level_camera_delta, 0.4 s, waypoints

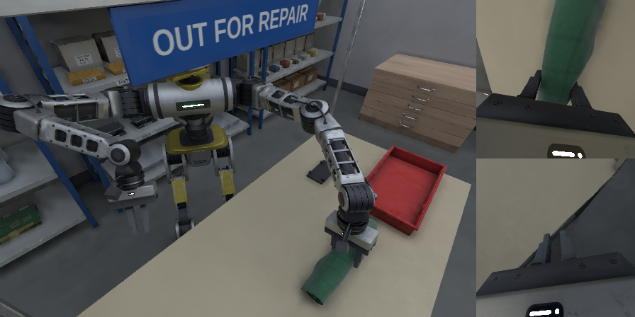R -261 548 365, 11 88 -46, -97 0 -23, 18. L 292 611 321, 13 98 -13, -66 19 73, 51. Base. Camera 668, 0 64 77, 100 0 0

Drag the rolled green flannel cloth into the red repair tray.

R499500501500500498500 L499494501500499500491 B500500500
